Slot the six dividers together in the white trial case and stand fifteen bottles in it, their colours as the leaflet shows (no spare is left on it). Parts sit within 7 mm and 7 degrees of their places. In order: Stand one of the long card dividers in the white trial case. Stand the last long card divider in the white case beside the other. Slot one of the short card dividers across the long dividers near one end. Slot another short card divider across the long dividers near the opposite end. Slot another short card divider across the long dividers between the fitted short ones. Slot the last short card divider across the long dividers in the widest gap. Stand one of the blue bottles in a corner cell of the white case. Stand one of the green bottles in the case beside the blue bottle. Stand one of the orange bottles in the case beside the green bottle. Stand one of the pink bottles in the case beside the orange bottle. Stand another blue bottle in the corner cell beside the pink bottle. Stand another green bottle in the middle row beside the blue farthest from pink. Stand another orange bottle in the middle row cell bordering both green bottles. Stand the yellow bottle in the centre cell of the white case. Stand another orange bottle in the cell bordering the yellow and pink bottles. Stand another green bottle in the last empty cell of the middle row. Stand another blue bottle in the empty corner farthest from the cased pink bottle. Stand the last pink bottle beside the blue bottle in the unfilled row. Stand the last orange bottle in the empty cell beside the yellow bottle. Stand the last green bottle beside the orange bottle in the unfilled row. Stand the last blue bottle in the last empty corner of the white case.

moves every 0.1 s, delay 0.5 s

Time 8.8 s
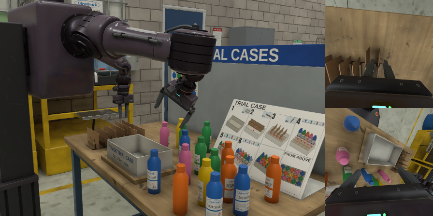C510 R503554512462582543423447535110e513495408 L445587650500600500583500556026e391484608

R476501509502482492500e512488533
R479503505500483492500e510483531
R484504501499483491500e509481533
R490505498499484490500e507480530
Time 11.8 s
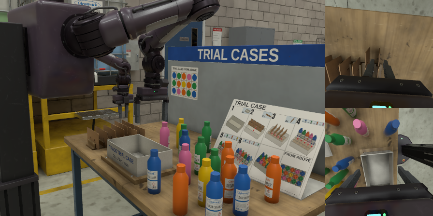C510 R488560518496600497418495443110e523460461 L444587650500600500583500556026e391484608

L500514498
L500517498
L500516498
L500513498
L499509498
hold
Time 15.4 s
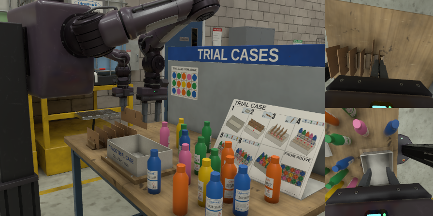C510 R488560517496600497418495443042e524460460 L446574639500600500579499561002e383478609

L509495447499498500500e518492497
L508495447500498500500e521489496
L508494447500497500500e525495495
L509494447499497500500e528491493
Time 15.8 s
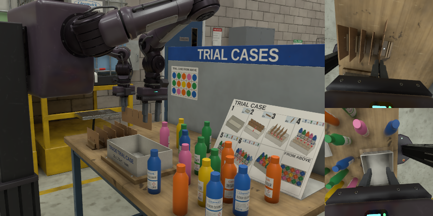C510 R488561518496600497418495443042e524460460 L451570613500600501576499565002e382476609

L508495447499497500500e530490491
L508496448500497500500e532496490
L507503455500497500500e531503490
L505512465499497500500
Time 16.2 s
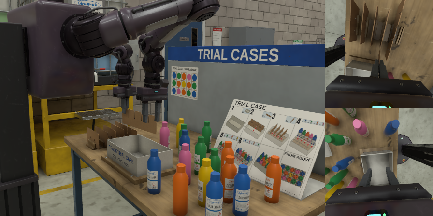C510 R488561518496600497418495443042e523460460 L455569593500600501574499567002e387473608

L503515479
L500515493
L499509499
hold
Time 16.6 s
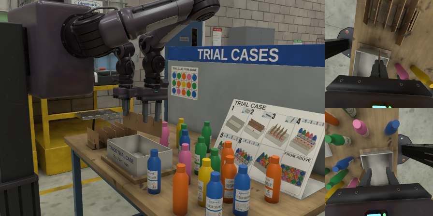C510 R489561517496600497418495443042e523460460 L459567570500600500571499571002e400470604

hold
hold
L499500500
hold
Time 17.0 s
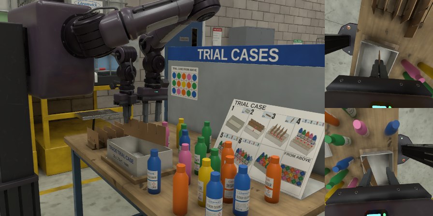C510 R489561517496600497418495443042e523460460 L461573560500600500569500573002e408474602

L499500501
R499499501 L499500501
hold
L498500500
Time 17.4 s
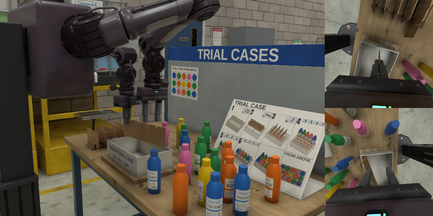C510 R489561517496600497418495443042e523460460 L461573560500600500569500573002e408474602

hold
hold
R499502499 L500502499
R500506499 L500507499
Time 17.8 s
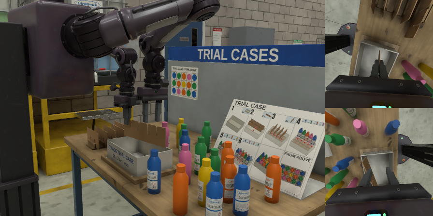C510 R489560518496600497418495444042e523460460 L461574560500600500569500573002e408475602

R500512499 L501512500501501500500
R499518499 L502516502501504500500
R499524500e502511510 L504520504500507500500
R499528500e501513513 L506524505500510500500
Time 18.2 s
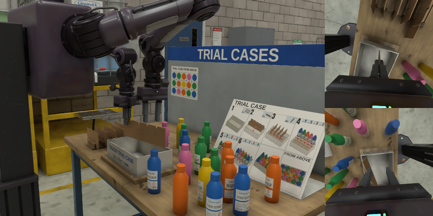C510 R489561518496600497418495443042e524461461 L461574560500600500569500573002e408475602

R499529500 L507526506500511499500
R499529499 L506526505500510499500
R499528499 L503524503500507500500
R499525499 L501521501e508511495
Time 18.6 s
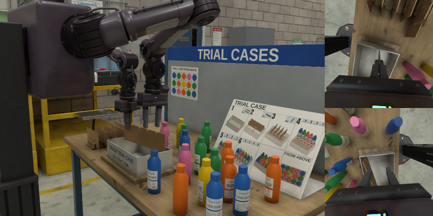C510 R489567518495600497418495443042e524463462 L462580561500600500572500570002e410477601

R499518499e502518503 L500515500e506507498
R499511499e502518499 L499509500500500499500
R499505499 L499504499
L498501499
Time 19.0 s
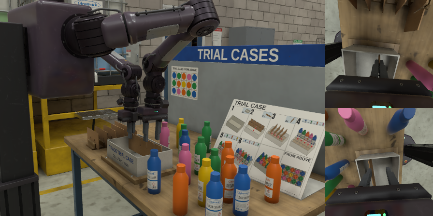C510 R489581518495600497418494444042e525470467 L465592564500600500582500558002e413483600

hold
hold
R499504501
R499508501
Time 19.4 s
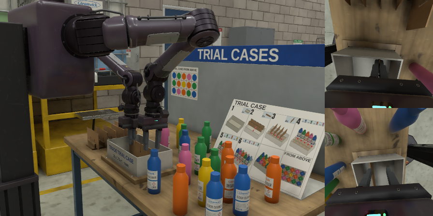C510 R489588518495600497418495444042e526478468 L465598564500600500582500557002e415487599

R499507500
R500505500
R499504500
R499503500 L498501499500500500516
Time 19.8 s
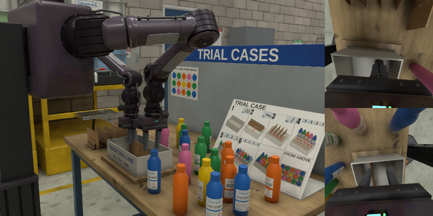C510 R489588518496600497418495444042e526478468 L465598564501600500582499557002e415487599

hold
hold
hold
hold
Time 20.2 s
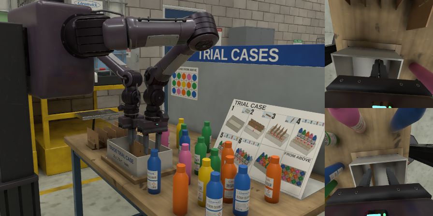C510 R489592518496600497418495443042e526480469 L465598564501600500582499557002e415487599

L499500500
L499496500
L499483500
L499469500
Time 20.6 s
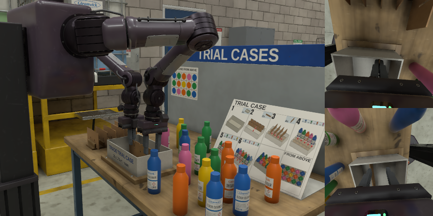C510 R489592518496600497418495443041e526481469 L465598564501600500582499557002e415487599

L498457504
L495453511500500501508e485471506
L489463527e474474510
L484477541500500500500e466484512
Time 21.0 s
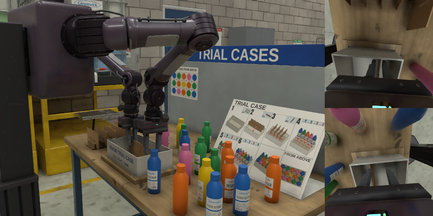C510 R489592518496600497418495443042e526481469 L465597564500600500582500557018e415487599

L480491549e465493511
L480500551e468498509
L481503551e471500507
L481503551e474500505
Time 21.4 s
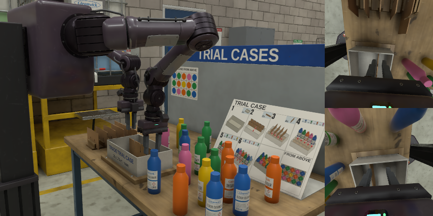C510 R489592518496600497418495443042e526480469 L464579568500600500583500556018e410477601

L481503550
L481503550
L480502551e481509503
L480502551
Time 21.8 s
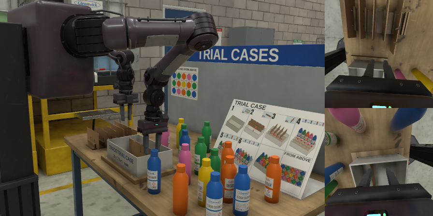C510 R489592518496600497418495443042e526481469 L455576589500600500582500557026e394472606

L481503549
L482504549
L483508546e503511501
L485514539e507514501
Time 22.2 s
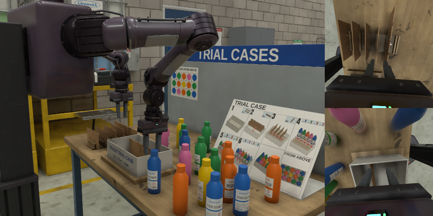C510 R489592518496600497418495444042e526481469 L447577612500600500583500556026e382473608

L491517522e508513501
L497516507
L500510499
hold
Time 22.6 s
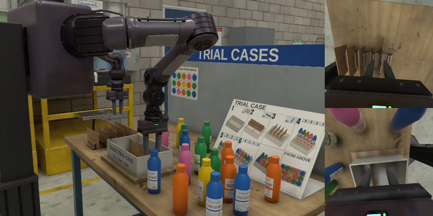C510 R489592518496600497418495444042e526480469 L438579635500600500582500557026e377476609

hold
hold
hold
hold
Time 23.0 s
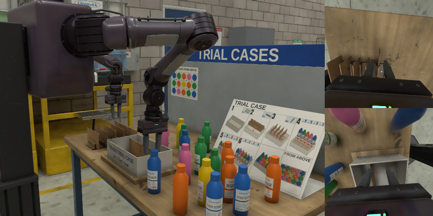C510 R489592518496600497418495444042e526480469 L435587644500600500583500556026e379481609

L500498498
hold
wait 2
L501506499
L501514499
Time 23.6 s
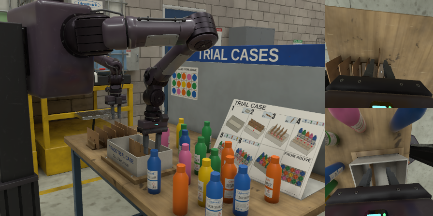C510 R489592518496600497418495444042e526480469 L435587644500600500582500557026e379481609

L501518498
L501518498500500500500
L500514499
L500510499
L500505498
